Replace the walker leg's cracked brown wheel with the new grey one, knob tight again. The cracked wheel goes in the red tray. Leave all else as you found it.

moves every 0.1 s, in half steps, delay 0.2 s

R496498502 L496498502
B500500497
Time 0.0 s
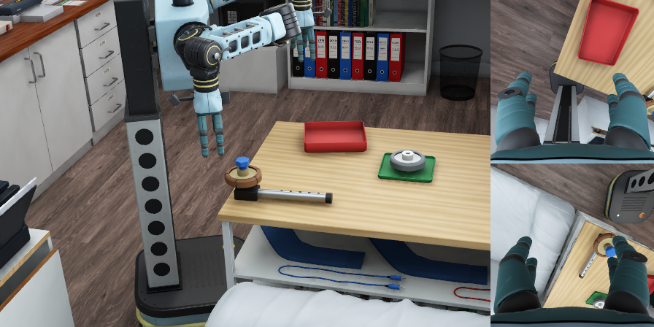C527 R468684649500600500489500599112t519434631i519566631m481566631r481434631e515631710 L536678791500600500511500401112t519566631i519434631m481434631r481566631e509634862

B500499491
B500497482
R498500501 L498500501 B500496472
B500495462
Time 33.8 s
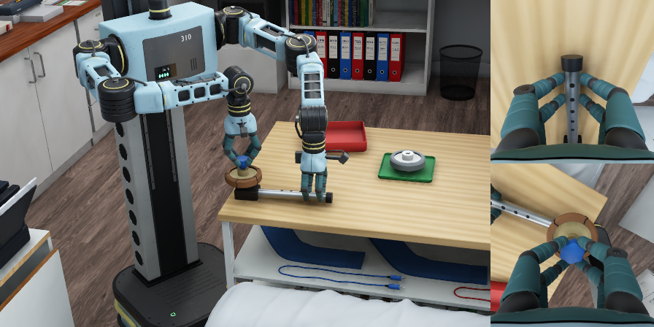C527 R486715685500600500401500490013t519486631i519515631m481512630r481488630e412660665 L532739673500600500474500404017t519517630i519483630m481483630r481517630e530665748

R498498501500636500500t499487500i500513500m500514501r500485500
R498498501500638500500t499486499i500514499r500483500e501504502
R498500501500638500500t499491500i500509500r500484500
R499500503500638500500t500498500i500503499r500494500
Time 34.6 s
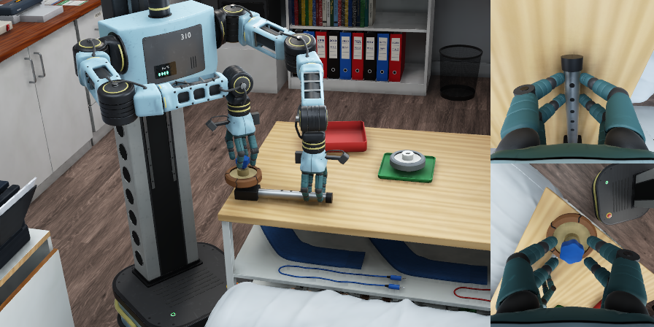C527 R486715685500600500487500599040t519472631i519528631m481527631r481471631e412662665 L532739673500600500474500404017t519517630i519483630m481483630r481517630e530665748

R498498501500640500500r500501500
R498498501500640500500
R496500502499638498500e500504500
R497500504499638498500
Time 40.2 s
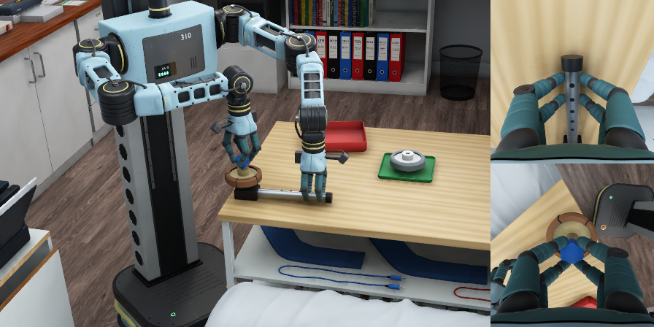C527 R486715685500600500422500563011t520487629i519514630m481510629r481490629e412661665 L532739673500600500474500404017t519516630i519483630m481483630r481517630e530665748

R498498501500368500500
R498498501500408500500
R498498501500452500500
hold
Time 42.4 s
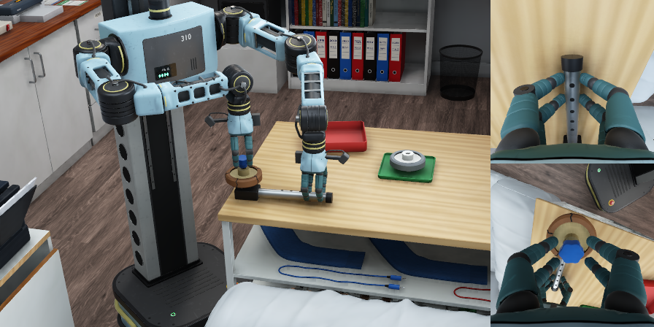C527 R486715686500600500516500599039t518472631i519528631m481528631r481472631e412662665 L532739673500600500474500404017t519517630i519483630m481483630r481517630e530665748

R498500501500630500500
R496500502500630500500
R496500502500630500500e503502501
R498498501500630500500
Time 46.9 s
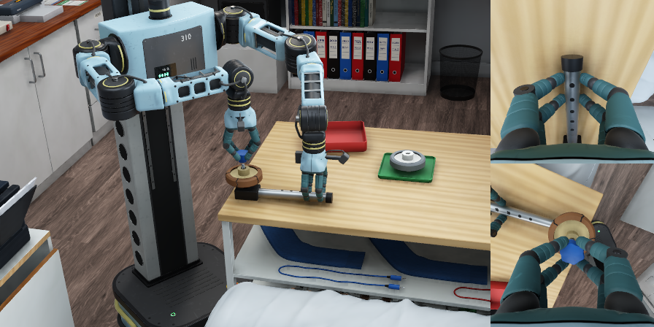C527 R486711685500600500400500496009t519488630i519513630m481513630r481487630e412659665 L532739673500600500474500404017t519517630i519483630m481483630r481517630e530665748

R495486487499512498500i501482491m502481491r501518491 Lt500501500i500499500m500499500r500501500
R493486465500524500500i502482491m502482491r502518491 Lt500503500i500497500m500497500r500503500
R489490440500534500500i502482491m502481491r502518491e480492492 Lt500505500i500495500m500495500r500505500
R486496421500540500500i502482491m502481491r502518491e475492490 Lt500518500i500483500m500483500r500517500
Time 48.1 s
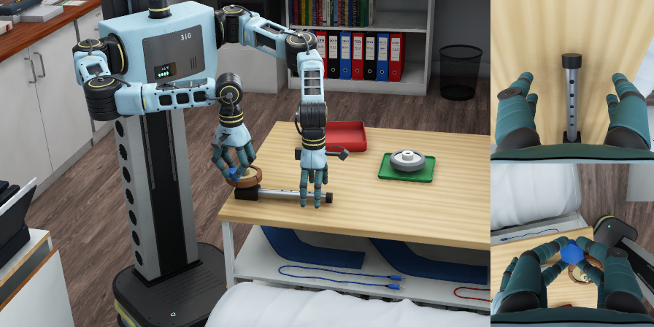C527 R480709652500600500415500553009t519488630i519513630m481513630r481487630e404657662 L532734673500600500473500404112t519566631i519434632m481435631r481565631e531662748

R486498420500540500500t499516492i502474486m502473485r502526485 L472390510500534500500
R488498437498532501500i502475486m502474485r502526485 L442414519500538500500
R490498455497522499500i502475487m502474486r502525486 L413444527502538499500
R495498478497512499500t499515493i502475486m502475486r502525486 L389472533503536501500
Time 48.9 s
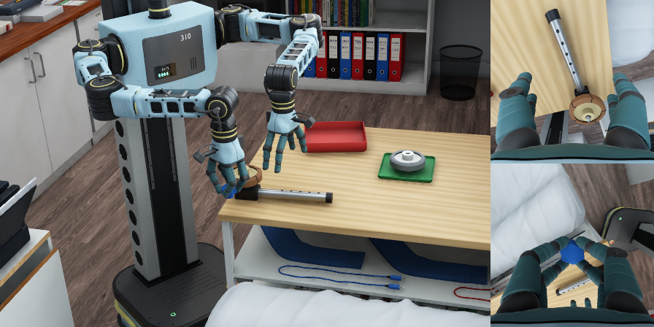C527 R477709634500600500434500575008t519488630i519513630m481513630r481488630e406657663 L511712679501600499440500420112t519566631i519434632m481434631r481566631e535651752

Ri502483492m502482492r502518492 L390502532501530502500
R498500501i502483492m502482491r502518491 L412500525501524502500
Ri502483492m502482491r502518491 L438500519501516502500
Ri502483492m502482492r502518491 L465500511
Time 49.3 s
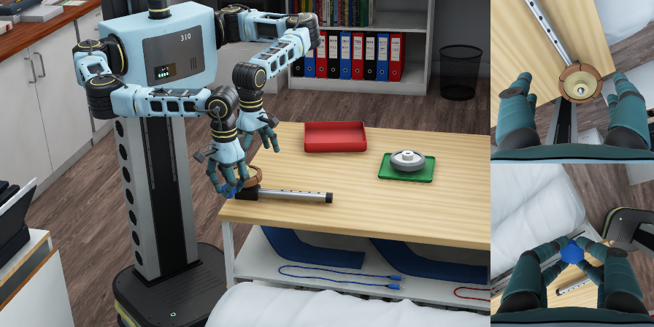C527 R477709634500600500434500575008t519488630i519513630m481513630r481487630e406656663 L490712684500600500425500434112t519566631i519434632m481434631r481566631e532650749

Rt498510496i502483492m502482492r502518491
Ri502483492m502482492r502518491
Ri502483492m502482492r502518491
Ri502483492m502482492r502517492 L499498503
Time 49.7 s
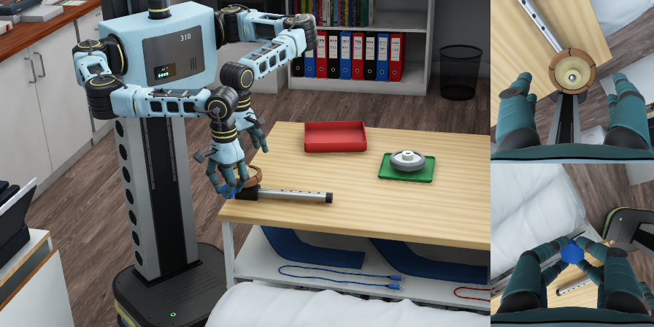C527 R477709634500600500434500575009t519488630i519513630m481513630r481487630e406656663 L486712686500600500423500437112t519566631i519434632m481434631r481566631e531650747

Ri502483493m502482492r502517492 L499502503
Rt499510496i503484493m503482492r502517492 L499516503
Ri503484493m503482492r502517492 L498536501
Ri503484492m503483492r503517492 L498554501
Ri503484492m503483492r503517492 L498564501
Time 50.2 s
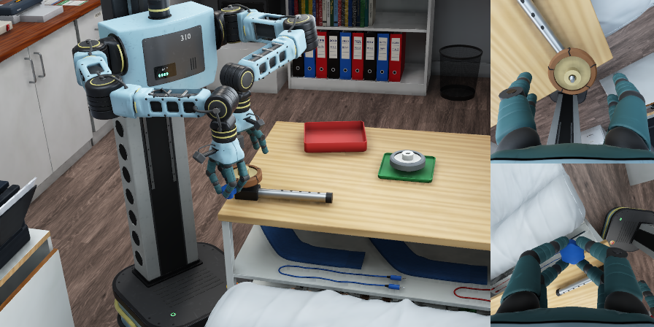C527 R477709634500600500434500575009t519488630i519513630m481513630r481487630e406656663 L486714686500600500423500437112t519566631i519434632m481434631r481566631e531650747

Ri503484492m503483492r503517492 L501560502
Ri503484493m503483492r503517492 L501550502
Ri503484493m503483492r503517492 L501530502
Ri503484493m503483492r503517492 L499514503
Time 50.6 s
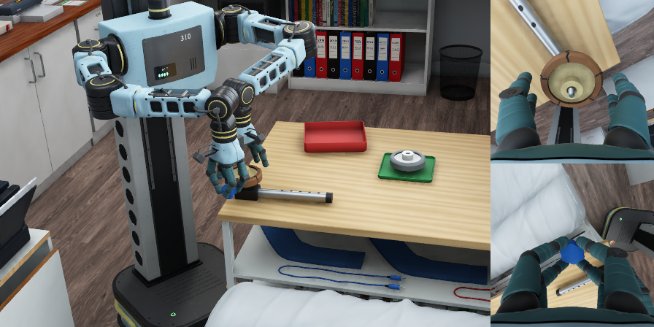C527 R477710634500600500434500575009t519488630i519513630m481513630r481487630e406656663 L485725685500600500423500437112t519566631i519434632m481434631r481566631e530656746

Ri503484492m503483492r503517492
Ri503484492m503483492r503517492
Ri503484492m503483492r503517492
Ri503484493m503483492r503517492 Lt500494500i500506500m500506500r500494500
Ri503484493m503483492r503517492 Lt500488500i500512500m500512500r500488500
Ri503484493m503483492r503517492 Lt500488500
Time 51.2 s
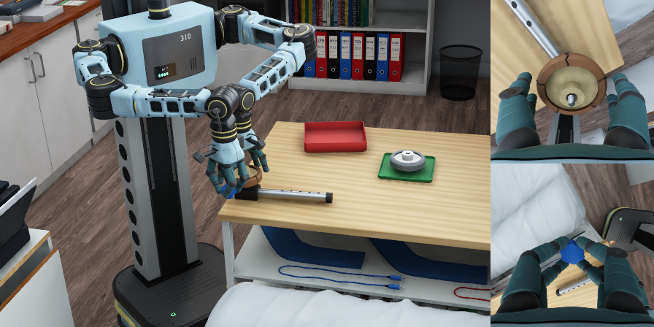C527 R477709634500600500434500575009t519488630i519513630m481513630r481487630e406656663 L485727685500600500423500437112t519566631i519434632m481434631r481566631e530657746

Ri503484492m503483492r503517492 Lt500491499i500510499m500510499r500490499
Ri503484492m503483492r503517492 Lt500493501i500511502m500512502r500488502
Ri503484492m503483492r503517492 Lt500481501i500529500m500530500r500470500
Ri503484493m503483492r503517492 L499496503t500471499i500543496m500543496r500458496
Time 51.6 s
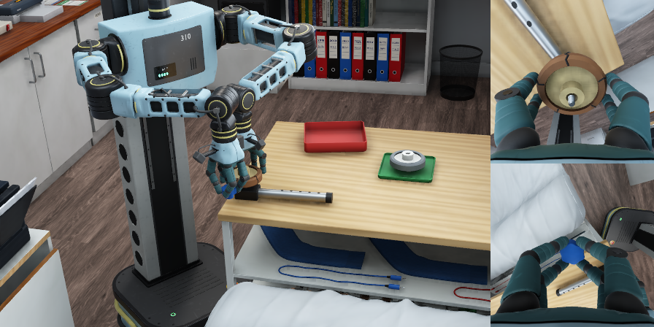C527 R477709634500600500434500575009t519488630i519513630m481513630r481487630e406656663 L485727685500600500423500437091t519553631i519446631m481447631r481553631e530657746

Ri503484493m503482492r503517492 L499484503t500475500i500537498m500537498r500464498
Ri503484493m503482492r503517492 L499468503t500479500i500532499m500532498r500469498
Ri503484492m503482491r503517491 L499450503t499484501i500527500m500527500r500475500
Ri503484493m503483492r503517492 L499436503t499486501i500523501m500523500r500479500
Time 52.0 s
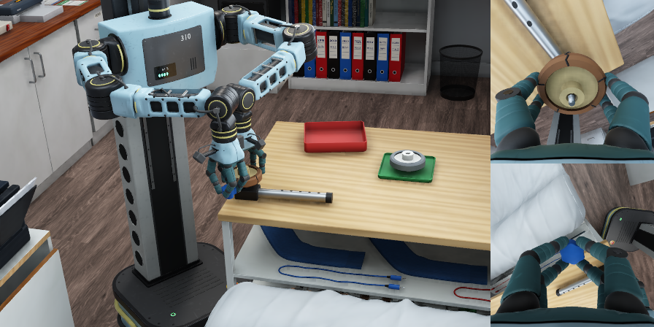C527 R477710634500600500434500575009t519488630i519513630m481513630r481487630e406656663 L485727685500600500423500437086t519551631i519448632m481449632r481550632e530657746

Ri503484493m503483492r503517492 L499428503t499488501i500520501m500520501r500482501
Ri503483492m503482492r503517492 L501428502t500489501i500518501m500518501r500483501
Ri503483492m503482492r503517492 L498438501
Ri503483492m503482492r503517492 L498452501t500488501i500520501m500520501r500482501
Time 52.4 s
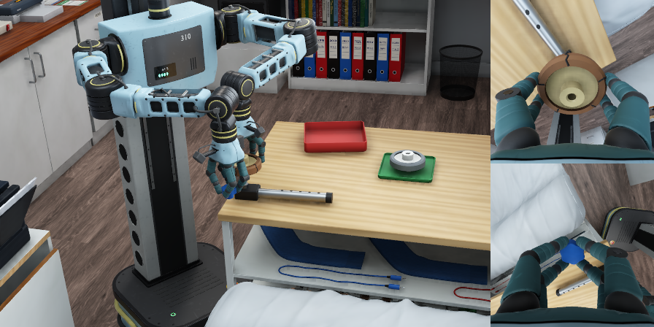C527 R477709634500600500434500575009t519488630i519513630m481513630r481488630e406656663 L485715686500600500423500437087t519551631i519448632m481449632r481550632e531651747

Ri503484492m503482492r503517492 L499470503t499487501i500521501m500521500r500480500
Ri503484492m503482492r503517492
Ri503484492m503482492r503517492
Ri503484492m503482491r503517491
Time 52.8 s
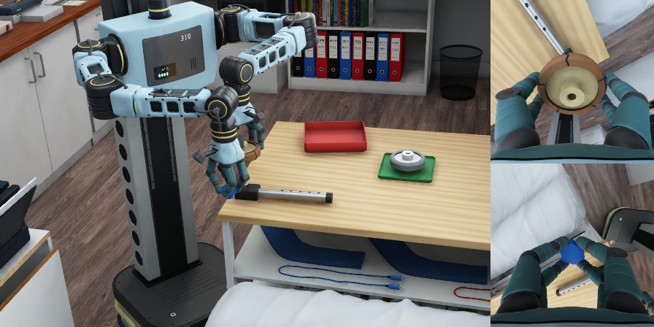C527 R477710634500600500434500575009t519488630i519513630m481513630r481488630e406656663 L485708685500600500423500437087t519551631i519448632m481449632r481550632e531648748

Ri503484492m503482491r503517491
Ri503483492m503482491r503517491 L502498504
Ri503483492m503482491r503517491 L510498515
Ri503483492m503482491r503518491 L524500528
Ri503483492m503482491r503518491 L544500551
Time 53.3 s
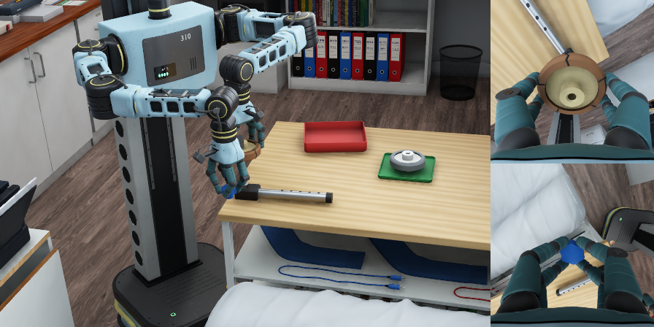C527 R477710634500600500434500575009t519488630i519513630m481513630r481487630e406656663 L486708686500600500423500437087t519551631i519448632m481449632r481550632e531648748

Ri503482492m503481491r503518491 L562502572
Ri503482492m503481491r503518491 L574502588
Ri503482492m503481491r503518491 L582502593
Ri503482492m503481491r503518491 L584502596e551496607
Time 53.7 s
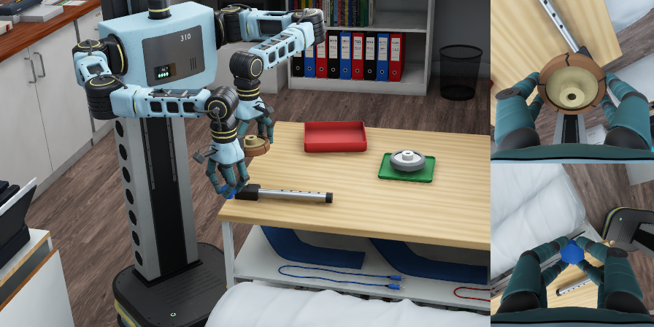C527 R477710634500600500434500575009t519488630i519513630m481513630r481488630e406656663 L495708696500600499423499437087t519551631i519448632m481449632r481550632e540648759

Ri503482491m503481491r503518491 L584502596
Ri503482491m503481491r503518491 L584502596m500520501r500481501
Ri503483491m503482491r503518491 L584502596
Ri503483492m503482492r503518492 L584502596
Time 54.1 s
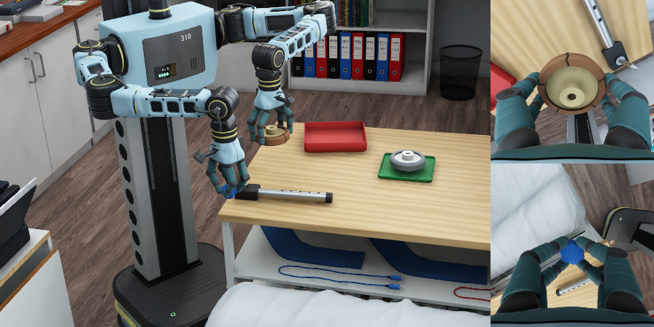C527 R477709634500600500434500575009t519488630i519513630m481513630r481487630e406657663 L510709712499600499423499437087t519551631i519448632m481449632r481550632e548649779

Ri503483492m503482492r503518492 L584502596
Ri503483492m503481491r503518491 L584502596
Ri504483492m504481492r503518491 L585502595t500486501i501522501m501521500r501480500
Ri504483492m504482492r503518491 L585502595
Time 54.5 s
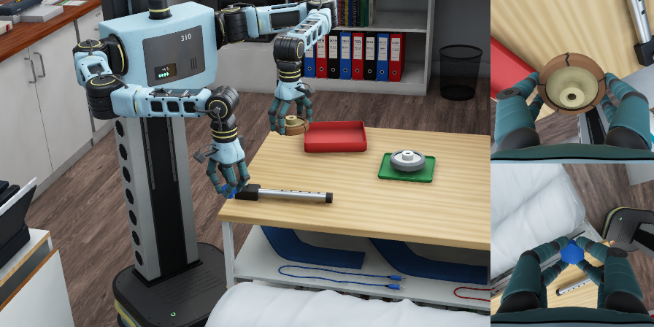C527 R477709634500600500434500575009t519488630i519513630m481513630r481487630e406657663 L523709727499600499423499437087t519551631i519448632m481449632r481550632e551650796

R496498502i504483492m504482492r504518491 L584502596
Ri504483492m504482491r504518491 L584502596
Ri504483492m504482491r504518491 L584504596
Ri504483492m504482491r504518491 L584508596
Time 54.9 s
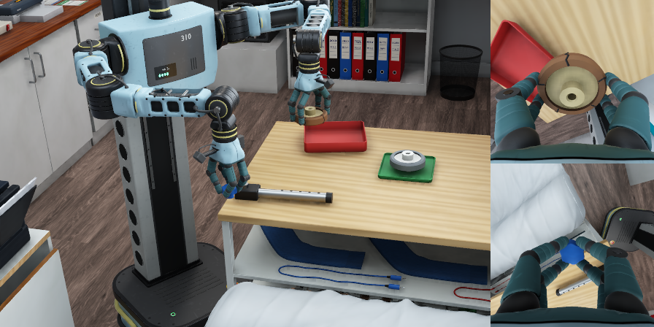C527 R477709634500600500434500575009t519488630i519513630m481513630r481487630e406657663 L540710745499600499423499437087t519551631i519448632m481449632r481550632e545654822

Ri504483492m504482492r504518491 L579518592i501521501m501520501r501481500
Ri504483492m504482492r504518491 L567540578
Ri504483492m504482492r504518491 L550562557
Ri504483492m504482491r504518491 L529566535
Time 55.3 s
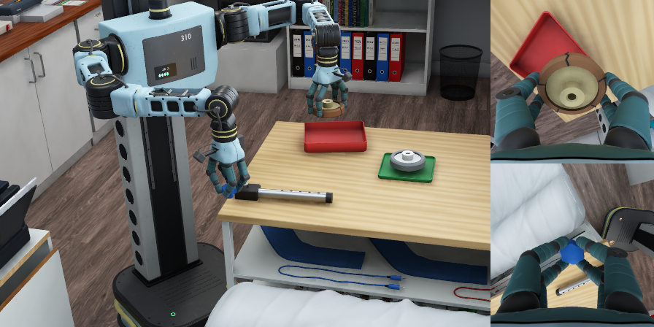C527 R477709635500600500434500575009t519488630i519513630m481513630r481487630e406657663 L553713760499600499423499437087t519551631i519448632m481449632r481550632e538656836

Ri504483492m504482491r504518491 L511554517
Ri504483492m504482491r504518491 L501532506
Ri504483492m504482492r504518491
Ri504483492m504482492r504518491 Lt499487501i501521501m501520501r501482501
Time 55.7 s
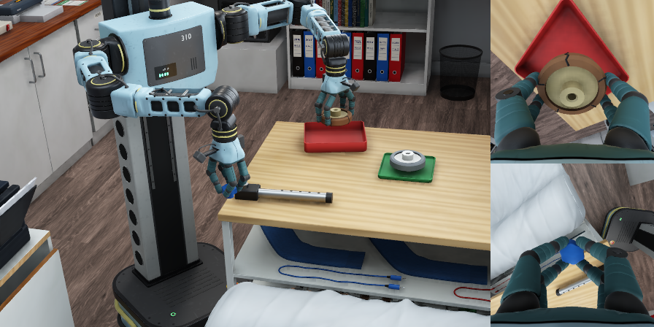C527 R477709634500600500434500575009t519488630i519513630m481513630r481487630e406657663 L558723765499600500423499437087t519551631i519448632m481449632r481550632e536657838

Ri504483492m504482492r504518491
Ri504483492m504482492r504518491
Ri504483492m504482491r504518491
Ri504483492m504482491r504518491 Lt499486501i501521501m501521500r501481500
Ri504483492m504482491r504518491 L497496499
Ri504483492m504482492r504518491
Ri504483492m504482492r504518491
Ri504483492m504482492r504518491 L497498499i501521501m501520501r501482501
Ri504483492m504482492r504518491
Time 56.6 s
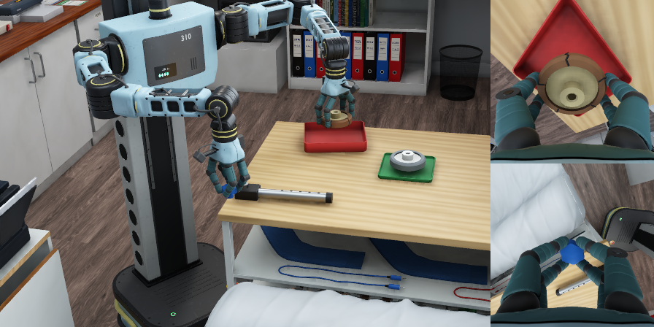C527 R477709634500600500434500575009t519488630i519513630m481513630r481487630e406657663 L558724765500600500423500437087t519551631i519448632m481449632r481550632e537657838

Ri504483492m504482491r504518491
Ri504483492m504482491r504518491
Ri504483492m504482491r504518491 L496506502
Ri504483492m504482492r504518491 L496522502i501521501m501520500r501481500
Ri504483492m504482492r504518491 L498538501
Ri504483492m504482492r504518491 L497550499
Ri504483492m504482492r504518491 L498550501i501521501m501520501r501482500
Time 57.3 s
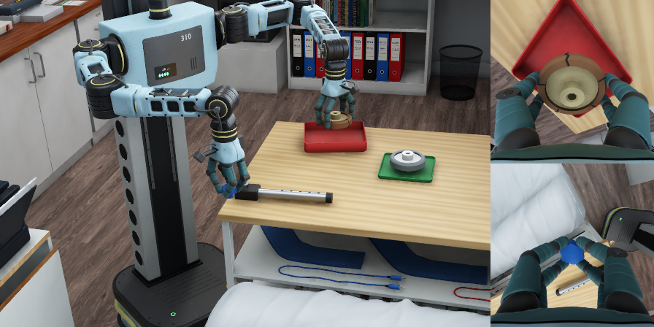C527 R477709635500600500434500575009t519488630i519513630m481513630r481487630e406657663 L557726765500600500423500437087t519551631i519448632m481449632r481550632e537657837

Ri504483492m504482491r504518491 L497540499
Ri504483492m504482491r504518491 L496526502t499487501i501520501m501519501r501483501
Ri504483492m504482491r504518491
Ri504483492m504482492r504518491
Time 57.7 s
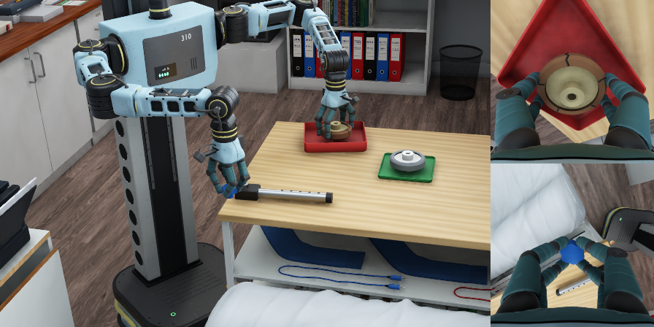C527 R477709634500600500434500575009t519488630i519513630m481513630r481487630e406657663 L558734764499600500423500437087t519551631i519448632m481449632r481550632e538657835

Ri504483492m504482492r504518491
Ri504483492m504482492r504518491 L498498501
Ri504483492m504482492r504518491
Ri504483492m504482491r504518491 Lt500494501i501510501m501510501r501491501
Ri504483492m504482491r504518491 L497498499t501500500i500501500m500501500r500500499
Ri504483492m504482492r504518491 Lt500502500i500498500m500498500r500502500
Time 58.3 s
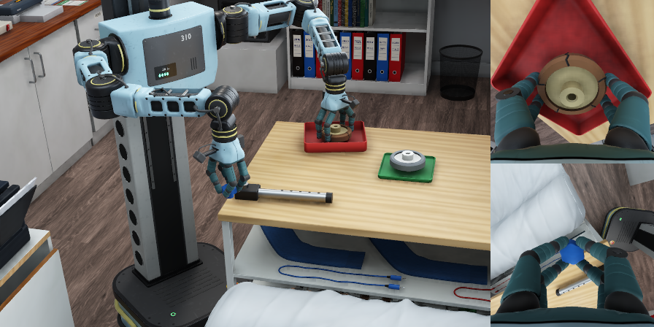C527 R477709634500600500434500575009t519488630i519513630m481513630r481487630e406657663 L557736765500600500423500437088t518552631i519448632m481449632r481551632e538657835

Ri504483492m504482492r504518491 Lt500504500i500496500m500496500r500504500
Ri504483492m504482492r504518491 Lt499506500i500494500m500494500r500506500
Ri505483492m505482492r504518491 Lt499506500i500494500m500494500r500506500
Ri505483492m505482491r504518491 Lt500503500i500497500
Ri505483492m505482491r504518491
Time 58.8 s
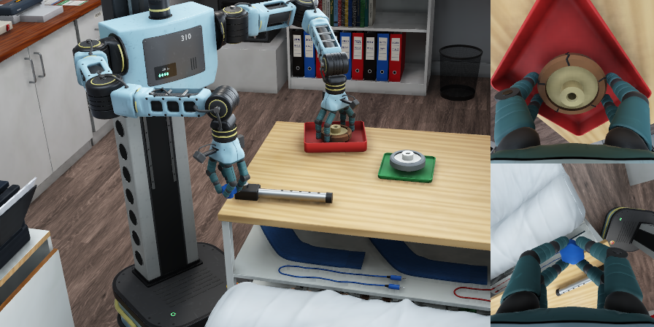C527 R477709634500600500434500575009t519488630i519513630m481513630r481487630e406657663 L557736764500600500423500437099t519558631i519443632m481444632r481556632e538657835

Ri505483492m505482492r504518491 L498488501
Ri505483492m505482492r505518491 L498470501
Ri505483492m505482492r505518491 L498442501499500498500i500500499
Ri505483492m505482492r505518491 L499412498498500496500
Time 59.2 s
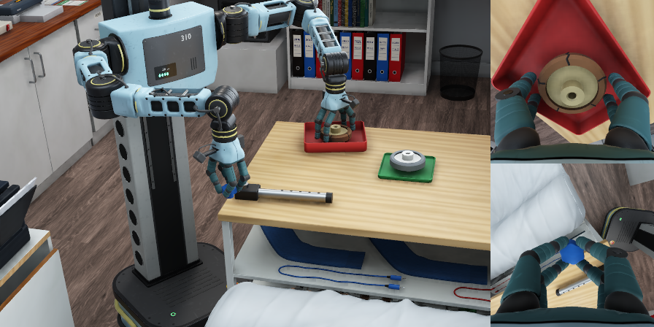C527 R477709634500600500434500575009t519488630i519513630m481513630r481487630e406657663 L558734764500600500423500437103t519560631i519440632m481440632r481559631e538657835

Ri505483492m505482492r505518491 L515408481495500496500
Ri505483492m505482491r505518491 L540428450495500496500
Ri505483492m505482491r505518491 L565458421495502496500
Ri505483492m505482491r505518491 L581482404495502496500e556494408
